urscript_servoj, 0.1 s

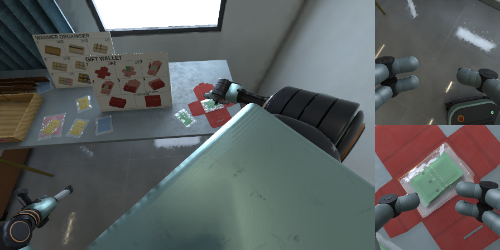R joints -21 51 104 19 -66 168, 408 -537 867, 33 -38 -86, -83 -55 -7, 38, tips 0 -28 130, 12 27 131, -12 27 131. L joints -13 15 124 17 -75 87, 468 252 934, 56 -12 -82, -21 -98 0, 40, tips 0 29 130, 12 -28 131, -12 -28 131. Torso joints 803. Base. Camera 101 -46 1548, 37 -34 -87, -68 -74 0
servoj([-0.3614, 0.8824, 1.8233, 0.3258, -1.1492, 2.9299]) # right
rq_move(179) # right
set_thumb([0.000, -0.028, 0.130]) # right
set_index([0.012, 0.027, 0.131]) # right
set_middle([-0.012, 0.027, 0.131]) # right
servoj([-0.2197, 0.2582, 2.1655, 0.3006, -1.3136, 1.5152]) # left
rq_move(174) # left
set_thumb([0.000, 0.029, 0.130]) # left
set_index([0.012, -0.028, 0.131]) # left
set_middle([-0.012, -0.028, 0.131]) # left
set_torso([0.803])
set_base([0.000, 0.000, 0.0000])

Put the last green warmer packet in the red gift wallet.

servoj([-0.3654, 0.8816, 1.8235, 0.3315, -1.1305, 2.8983]) # right
rq_move(190) # right
set_thumb([0.000, -0.022, 0.130]) # right
set_index([0.012, 0.023, 0.131]) # right
set_middle([-0.012, 0.023, 0.131]) # right
set_base([0.000, 0.000, -0.0002])
